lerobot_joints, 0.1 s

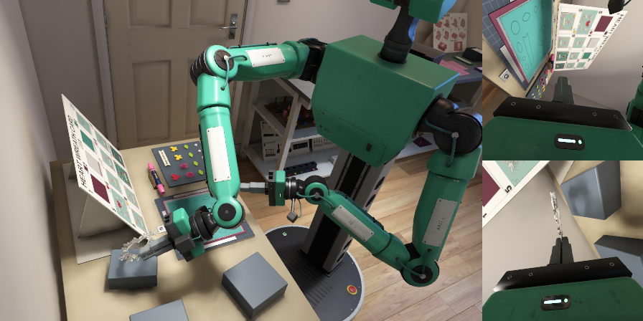R joints 98 5 -129 77 -139 74 -128, 797 -89 989, 81 -39 -44, -23 49 -84, 1. L joints 14 17 -58 124 -2 -40 120, 443 -123 971, 61 -76 -21, 23 -8 97, 0. Torso joints 691. Base. Camera 1045 343 1666, -61 -50 -62, -71 69 14
{"right_j1.pos": 97.7, "right_j2.pos": 5.3, "right_j3.pos": -129.5, "right_j4.pos": 76.9, "right_j5.pos": -139.4, "right_j6.pos": 74.2, "right_j7.pos": -128.5, "right_grip.pos": 1, "left_j1.pos": 13.8, "left_j2.pos": 16.8, "left_j3.pos": -58.0, "left_j4.pos": 123.6, "left_j5.pos": -2.0, "left_j6.pos": -39.9, "left_j7.pos": 120.2, "left_grip.pos": 0, "t1.pos": 691.0, "forward.pos": 0.0, "left.pos": 0.0, "turn_left.pos": 0.0}

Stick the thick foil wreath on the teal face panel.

{"right_j1.pos": 99.0, "right_j2.pos": 13.0, "right_j3.pos": -124.6, "right_j4.pos": 85.7, "right_j5.pos": -143.4, "right_j6.pos": 70.8, "right_j7.pos": -116.6, "right_grip.pos": 0, "left_j1.pos": 13.8, "left_j2.pos": 16.8, "left_j3.pos": -58.0, "left_j4.pos": 123.6, "left_j5.pos": -2.0, "left_j6.pos": -39.9, "left_j7.pos": 120.2, "left_grip.pos": 0, "t1.pos": 691.3, "forward.pos": 0.0, "left.pos": 0.0, "turn_left.pos": 0.0}
